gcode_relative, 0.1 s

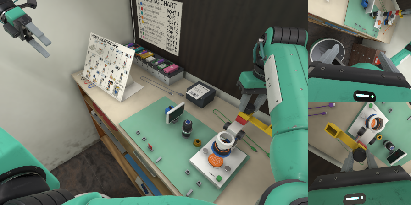R 606 -525 272, 0 0 -100, -52 86 0, 33. L 405 145 406, 13 -64 -76, -17 -77 62, 110. Camera 132 -470 651, 62 40 -68, 52 -85 -3

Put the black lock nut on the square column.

T1 G91 G1 X-0.4 Y0.2 Z0.0 A-0.1 B-0.1 C11.9 S48.2
